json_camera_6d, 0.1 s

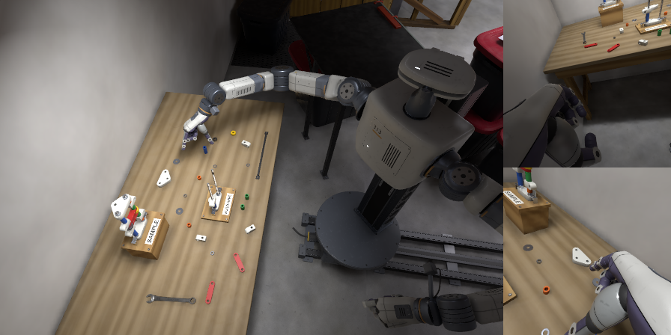R -223 -93 1324, 9 82 56, -96 22 -16, 72, tips 15 -12 123, 15 105 124, 7 44 74, -10 40 66, -21 39 60. L 369 390 948, -5 24 97, 99 -13 8, 16, tips 18 -26 107, 17 -68 108, 6 -44 74, -10 -40 66, -21 -39 59. Base. Camera 1157, -4 -56 -83
{"right": {"position": [-0.223, -0.093, 1.324], "rotation": [0.253, 0.526, -0.812, -0.963, 0.216, -0.161], "gripper": 0.072, "thumb": [0.015, -0.012, 0.123], "index": [0.015, 0.105, 0.124], "middle": [0.007, 0.044, 0.074], "ring": [-0.010, 0.040, 0.066], "little": [-0.021, 0.039, 0.060]}, "left": {"position": [0.369, 0.390, 0.948], "rotation": [-0.149, -0.960, 0.235, 0.988, -0.133, 0.082], "gripper": 0.016, "thumb": [0.018, -0.026, 0.107], "index": [0.017, -0.068, 0.108], "middle": [0.006, -0.044, 0.074], "ring": [-0.010, -0.040, 0.066], "little": [-0.021, -0.039, 0.059]}, "base": [0.000, 0.000, 0.000]}

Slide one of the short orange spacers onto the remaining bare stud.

{"right": {"position": [-0.223, -0.093, 1.324], "rotation": [0.253, 0.525, -0.813, -0.963, 0.214, -0.162], "gripper": 0.072, "thumb": [0.015, -0.012, 0.123], "index": [0.015, 0.106, 0.124], "middle": [0.007, 0.044, 0.074], "ring": [-0.010, 0.040, 0.066], "little": [-0.021, 0.039, 0.060]}, "left": {"position": [0.369, 0.390, 0.948], "rotation": [-0.149, -0.960, 0.235, 0.988, -0.133, 0.080], "gripper": 0.015, "thumb": [0.018, -0.025, 0.107], "index": [0.018, -0.068, 0.108], "middle": [0.006, -0.044, 0.073], "ring": [-0.010, -0.040, 0.066], "little": [-0.021, -0.039, 0.059]}, "base": [0.005, -0.004, 0.049]}
